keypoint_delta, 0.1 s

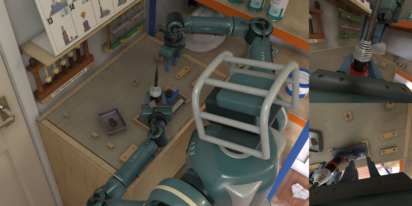R 103 1027 1070, 1 100 -1, 60 0 80, 36. L 43 1070 954, -4 9 100, 100 0 4, 46. Base. Camera 2101, 3 76 65, 100 -4 0

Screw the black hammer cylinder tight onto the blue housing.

R500500500 L546500514394500502409500447 B500500500
